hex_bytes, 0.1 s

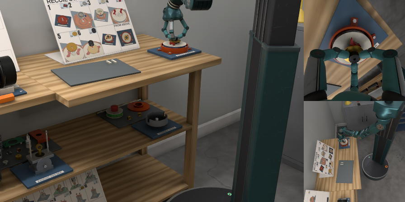R 118 489 1877, 13 98 -12, 72 -17 -68, 28, tips 0 -23 135, 19 11 136, -19 11 136. Base. Camera 555, 1 40 92, 100 -2 0

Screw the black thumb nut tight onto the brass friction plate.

8087FF8007FC87C54DCAE800800800800800800800800800800800800
